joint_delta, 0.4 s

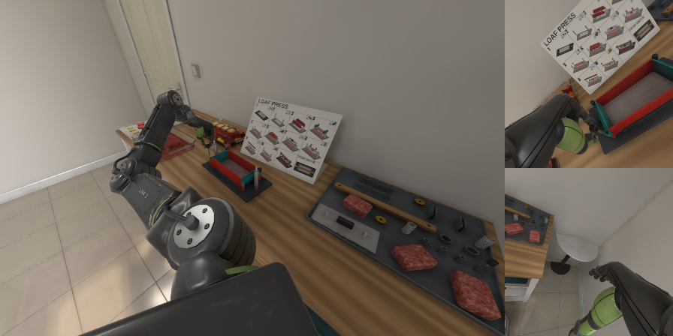R joints 155 72 -91 123 -68 107 -126, 279 -285 366, 0 0 -100, 100 0 0, 96, tips 15 -12 123, 21 106 124, 4 106 125, -13 107 122, -28 104 102. L joints 111 127 -75 70 87 -86 -35, 76 765 132, -2 0 -100, -91 -42 1, 2, tips 16 -34 124, 17 -57 125, 7 -45 63, -10 -43 56, -22 -42 51. Torso joints 395. Base. Head 71 37. Camera 47 83 498, 26 75 -61, 94 -33 0

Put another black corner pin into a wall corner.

Rt500500500 L500498499502500501504498t502483494i502517493m500500501r500500500l500500500 B500500500
